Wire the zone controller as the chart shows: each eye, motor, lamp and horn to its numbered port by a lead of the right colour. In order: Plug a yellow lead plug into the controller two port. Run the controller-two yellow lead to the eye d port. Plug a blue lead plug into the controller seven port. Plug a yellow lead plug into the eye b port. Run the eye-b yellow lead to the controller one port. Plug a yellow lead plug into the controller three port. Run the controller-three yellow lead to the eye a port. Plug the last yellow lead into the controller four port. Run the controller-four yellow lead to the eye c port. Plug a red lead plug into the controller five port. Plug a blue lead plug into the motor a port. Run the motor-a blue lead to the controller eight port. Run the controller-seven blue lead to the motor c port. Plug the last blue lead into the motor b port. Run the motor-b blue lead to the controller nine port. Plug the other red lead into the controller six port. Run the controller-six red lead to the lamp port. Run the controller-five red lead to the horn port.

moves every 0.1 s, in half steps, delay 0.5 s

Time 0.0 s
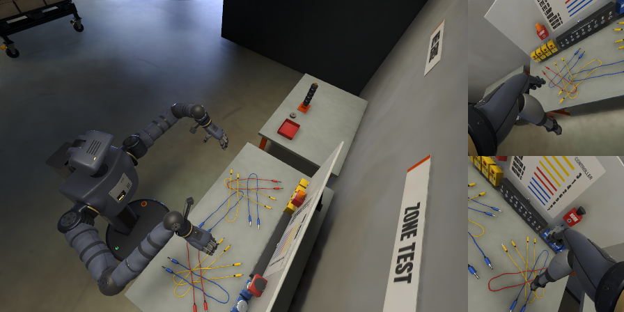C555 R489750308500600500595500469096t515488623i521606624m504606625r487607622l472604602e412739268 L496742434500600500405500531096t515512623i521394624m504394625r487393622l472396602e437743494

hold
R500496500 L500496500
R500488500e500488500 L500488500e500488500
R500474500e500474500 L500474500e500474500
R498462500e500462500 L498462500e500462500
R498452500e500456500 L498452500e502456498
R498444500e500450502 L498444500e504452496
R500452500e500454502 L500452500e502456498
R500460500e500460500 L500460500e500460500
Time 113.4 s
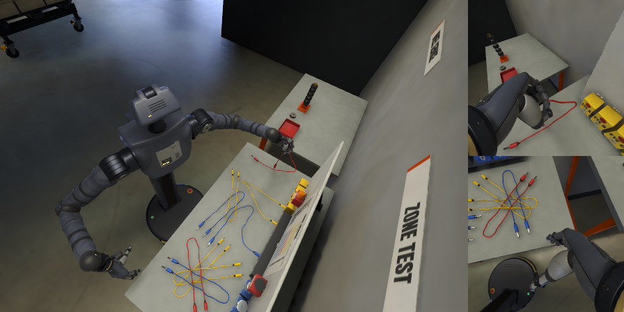C555 R409793294524577559540548422096t515488623i521606624m504606625r487607622l472604602e333760341 L610763443534587466429500430000t518463607i519450608m506455563r490457556l478458551e527757494

L525570493506498505500
L528572490506498505500
L528572490506496505500
L525572490506496505500e513510474
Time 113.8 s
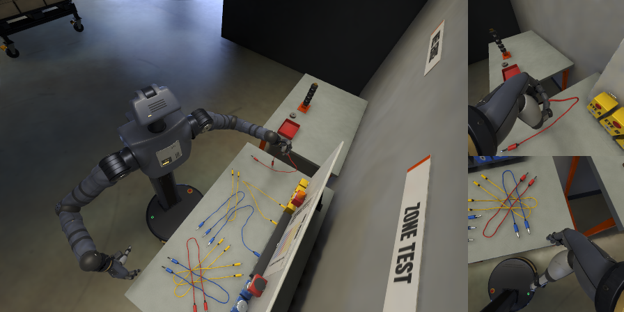C555 R409793294524577559540548422096t515488623i521606624m504606625r487607622l472604602e333760341 L612773447535588468432500427000t518463607i519450608m506455563r490457556l478458551e523760495

L521572489505498507500
L519568491506500505500
L518568489506500505500
L518568489504500504500
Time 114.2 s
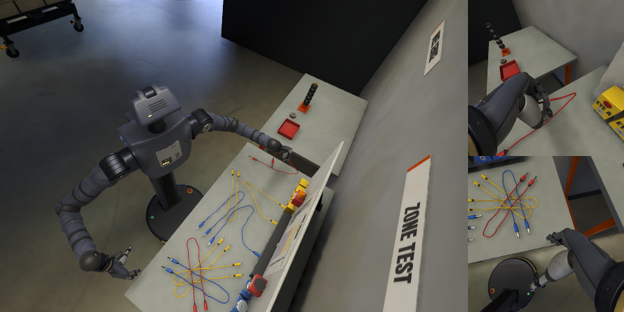C555 R409793294524577559540548422096t515488623i521606624m504606625r487607622l472604602e333760341 L617788446532591472434501425000t518463607i519450608m506455563r490457556l478458551e524763492

L516566488503500506500
L515564489503500506500
L514558491504500504500
L511550494
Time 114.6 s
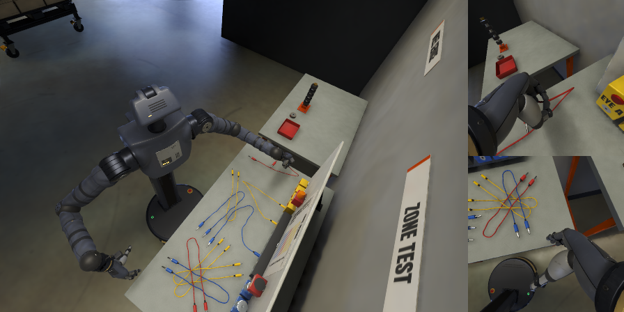C555 R409793294524577559540548422096t515488623i521606624m504606625r487607622l472604602e333760341 L622803444528593477434501424000t518463607i519450608m506455563r490457556l478458551e526765485

L510538495501500501500
L506530497
L503520497
L501512499
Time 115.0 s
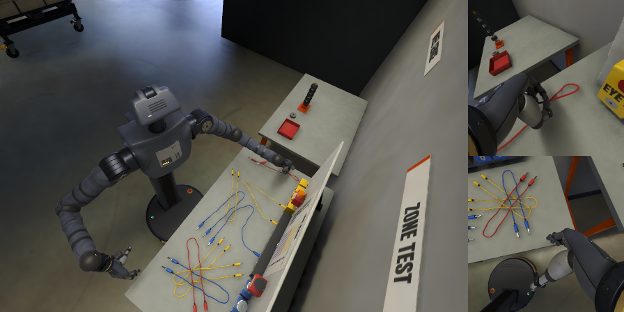C555 R409793294524577559540548422096t515488623i521606624m504606625r487607622l472604602e333760341 L625818441524595479434500425000t518463607i519450608m506455563r490457556l478458551e528768477

hold
L500502500
hold
hold
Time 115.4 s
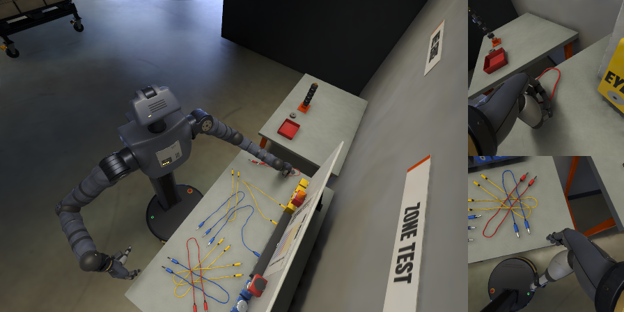C555 R409793294524577559540548422096t515488623i521606624m504606625r487607622l472604602e333760341 L627826440523595480434500425000t518463607i519450608m506455563r490457556l478458551e529770471

hold
hold
hold
hold
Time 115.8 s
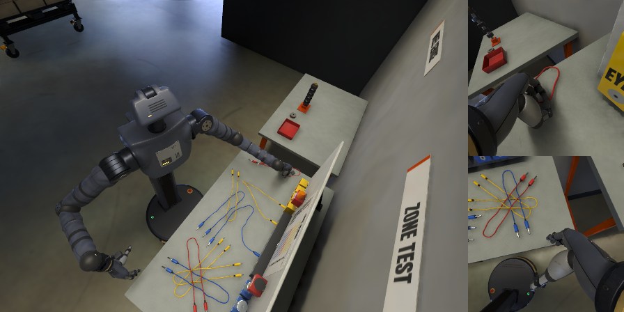C555 R409793294524577559540548422096t515488623i521606624m504606625r487607622l472604602e333760341 L627827440523595480434500425000t518463607i519450608m506455563r490457556l478458551e529771470

Lt501488493i502510492
Lt500497498i500500496m500501503r500502502l501501502
Lt499507500i498486500m500501507r500502507l501501503
Lt499512499i497481500m500501510l500502505
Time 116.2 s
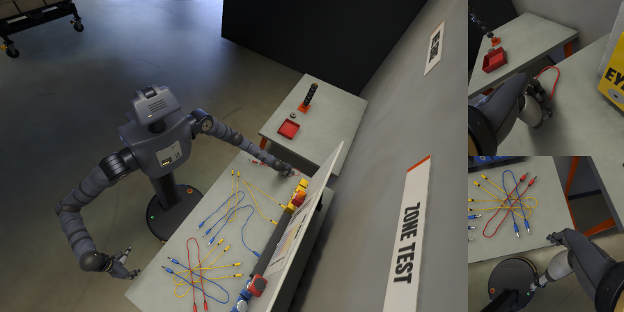C555 R409793294524577559540548422096t515488623i521606624m504606625r487607622l472604602e333760341 L627827440523595480434500425000t518463607i519450608m506455563r490457556l478458551e529771470

Lt500513500i498481501r500501504
Lt500510501i499490500m500500505r500500502
Lt500505501r500500502l500500502
hold
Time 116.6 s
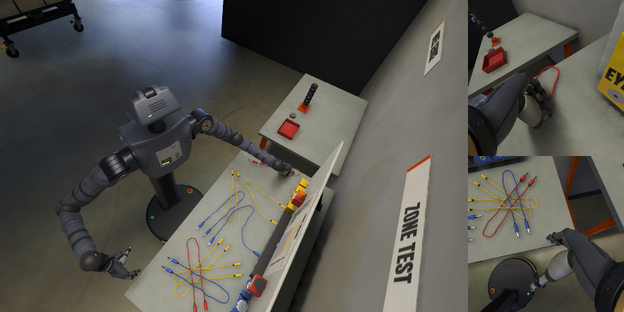C555 R409793294524577559540548422096t515488623i521606624m504606625r487607622l472604602e333760341 L627827440523595480434500425000t517463606i519448607m506456564r490458557l479459552e529771470

Lr500500502
Lr500500502l501500502
L500496500
L500490500e505492507
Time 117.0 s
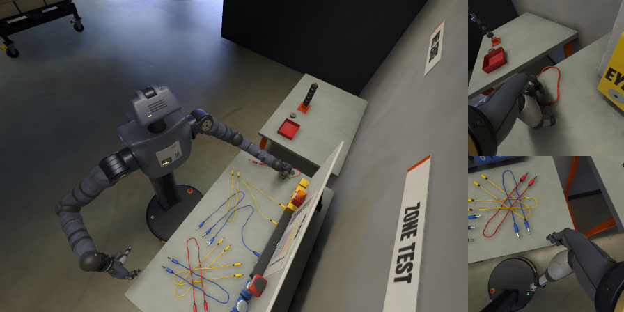C555 R409793294524577559540548422096t515488623i521606624m504606625r487607622l472604602e333760341 L627827440523595480434500425019t517477607i517428608m506457574r490460563l478461556e529771470

L499482501
L497474503
L496466504
L492456506
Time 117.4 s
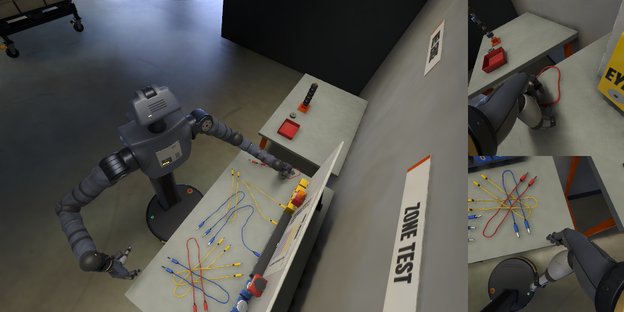C555 R409793294524577559540548422096t515488623i521606624m504606625r487607622l472604602e333760341 L627827440523595480434500425021t517478607i517428608m506457574r490460566l479461559e529771470

L488452508
L486452509
L486460509
L489470506
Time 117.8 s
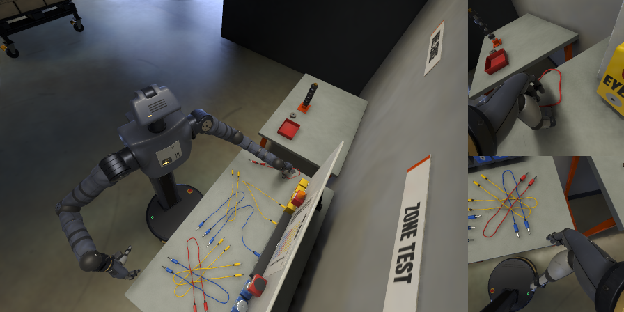C555 R409793294524577559540548422096t515488623i521606624m504606625r487607622l472604602e333760341 L627822440523595480434500425021t517478607i517428608m506457574r490459566l479461559e530769472

L493482505
hold
hold
hold
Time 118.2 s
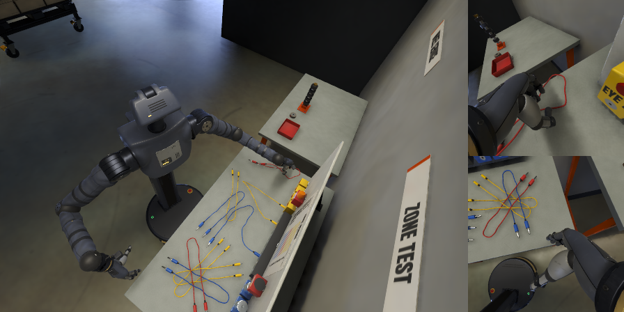C555 R409793294524577559540548422096t515488623i521606624m504606625r487607622l472604602e333760341 L624812442523595480434501425021t517478607i517428608m506457574r490459566l479461559e529767477

L496498499497506503500t500495499i500505500
L490494499495514506500
L482488499490526508500t500498500i500501500
L474484498486536512500t500498499i500502499m500500499r500500499l500500499e488474551
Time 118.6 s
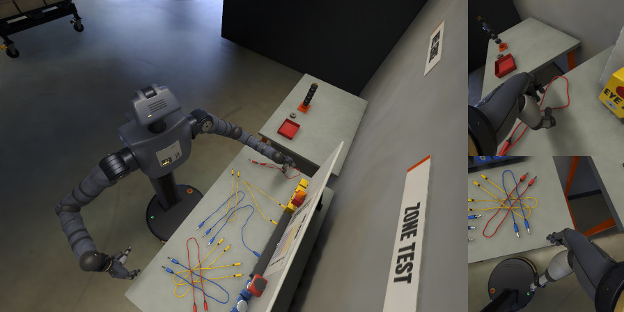C555 R409793294524577559540548422096t515488623i521606624m504606625r487607622l472604602e333760341 L623809443523595480434500425021t517478607i517428608m506457574r490459566l479461559e528766480

L466480496485546519500t500500501i500501500m500499500r500501500l500501500
L463478496484554523500t500500499i500503499
L462476495486556528500t500495498i501507497m500500498r500500498l500500498
L460476493488556527500t500499500i500501500m500501500r500499500l500499500
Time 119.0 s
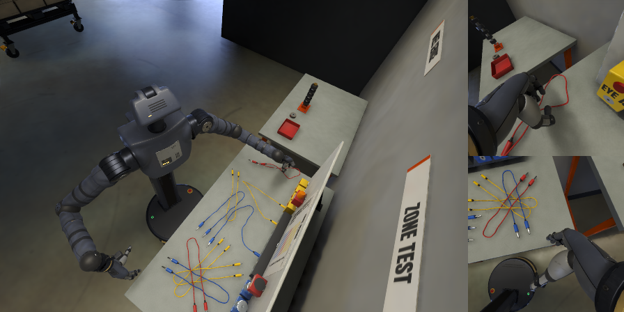C555 R409793294524577559540548422096t515488623i521606624m504606625r487607622l472604602e333760341 L622809442519595476429497429015t517474606i517432608m506457574r490459566l479461559e528766482

L460476493493558529500t501495499i501503499m500500498r500499498l500499499
L462478495494558530500t500502501i499497502m500500502r500500501l500500502
L462478495498558528500
L460482493502560524500
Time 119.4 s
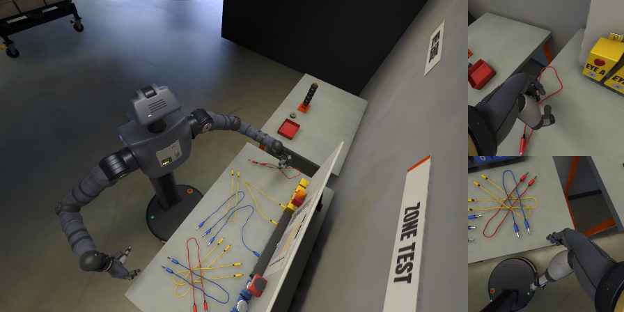C555 R409793294524577559540548422096t515488623i521606624m504606625r487607622l472604602e333760341 L613805441495593464411479459014t517474606i517434607m506456574r490460566l479461559e526759492

L459486492502560518500
L459492492501562511500
L459496492500564506500
L459498492500564503500
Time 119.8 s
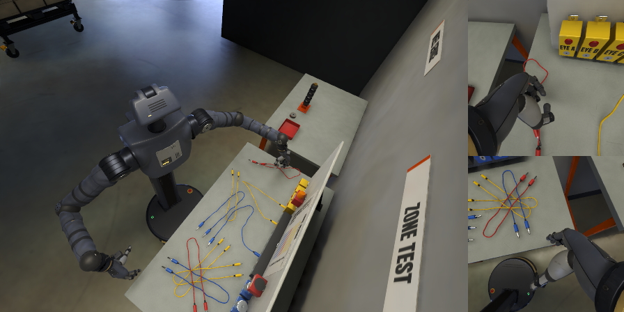C555 R409793294524577559540548422096t515488623i521606624m504606625r487607622l472604602e333760341 L604799440461587469409459499010t517471605i518435607m506457573r490460565l479461559e529752496

L459500492499564501500
L459500492499564501500
L457500491499564501500
L457498491500564503500
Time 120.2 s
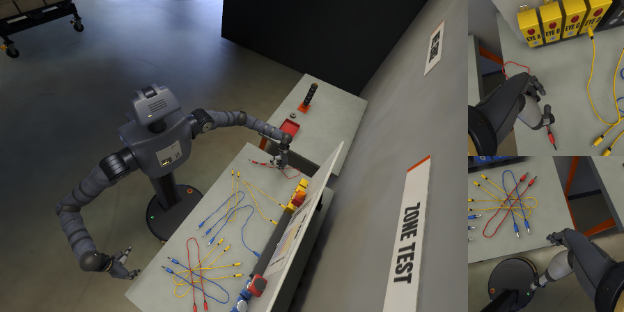C555 R409793294524577559540548422096t515488623i521606624m504606625r487607622l472604602e333760341 L594797439443582493422449537013t517473606i517434608m506457575r490460566l478461560e534748494

L457498491500564503500
L457500491500562503500
L456500492500562503500
L456500492499564501500
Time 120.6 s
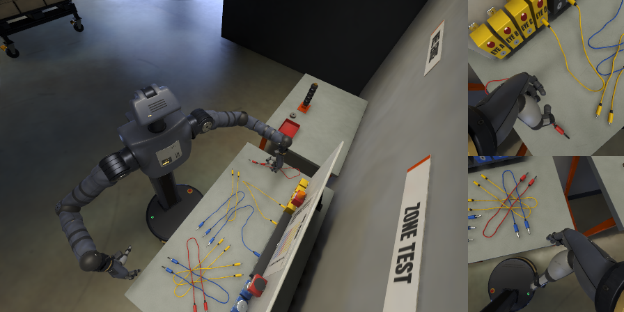C555 R409793294524577559540548422096t515488623i521606624m504606625r487607622l472604602e333760341 L585797439445581520449448568013t517473606i517434608m506457575r490460566l478461560e536747492

L457500491497564503500
L456502492499562504500
L457506491496562504500e507492498
L457512491492562506500e506486503
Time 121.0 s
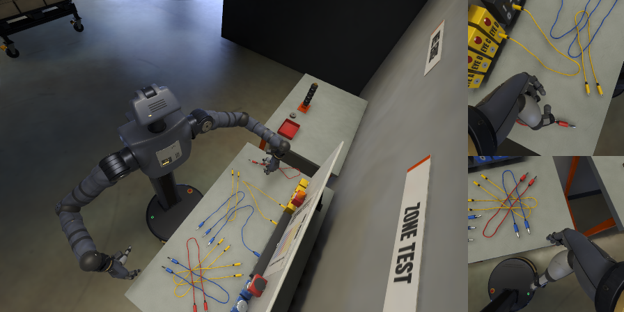C555 R409793294524577559540548422096t515488623i521606624m504606625r487607622l472604602e333760341 L576797438459580543486448584013t517473606i517434608m506457575r490460566l478461560e537746491

L459518492488560510500e501496501
L459522495485558516500
L462526495484558521500
L463530493485558522500e501512487
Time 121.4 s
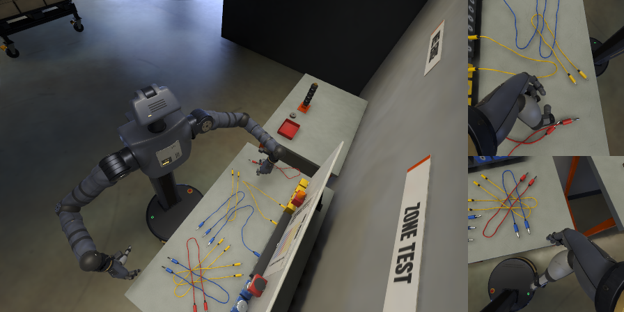C555 R409793294524577559540548422096t515488623i521606624m504606625r487607622l472604602e333760341 L568797436481580557527449581013t517473606i517434608m506457575r490460566l478461560e538747489

L460530493487556523500e506508484
L462528495488556525500e509506481
L460530493491558527500e516502474
L462530495494556527500e516504468
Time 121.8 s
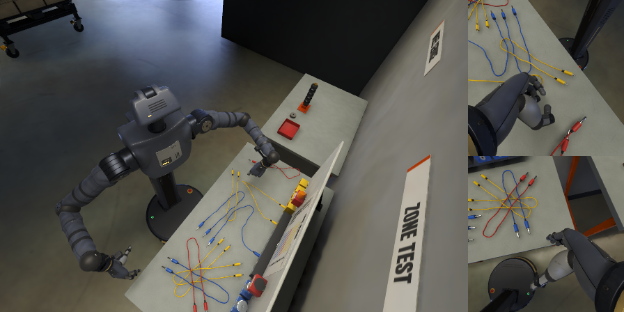C555 R409793294524577559540548422096t515488623i521606624m504606625r487607622l472604602e333760341 L560801435499585553565460565013t517473606i517434608m506457575r490460566l478461560e538746489

L464530494497552524500e514508467
L467530494500548521500e513508465
L476526497501538517500e513504468
L483524498500526511500e509502476
